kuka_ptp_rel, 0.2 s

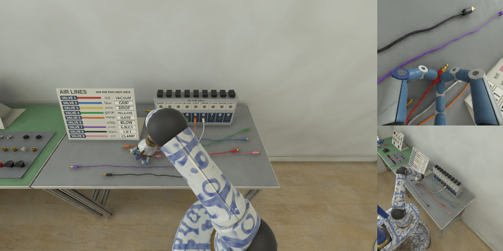R joints -48 50 -18 98 -105 -44 119, 442 412 868, -8 54 -84, 81 52 26, 9, tips 0 -15 131, 8 5 128, -12 8 131. Torso joints 571. Base. Head 0 48. Camera 19 152 1594, 67 0 -74, 0 -100 0

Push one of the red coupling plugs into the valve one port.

PTP_REL {A1 -1.73, A2 -4.72, A3 -2.80, A4 3.72, A5 -0.76, A6 2.19, A7 6.06}
GRIP(0.0)
SET_thumb({thumb_x 0.0, thumb_y -1.2, thumb_z 0.9})
SET_index({index_x 3.0, index_y 2.0, index_z 2.2})
SET_middle({middle_x -2.4, middle_y 1.0, middle_z 1.8})
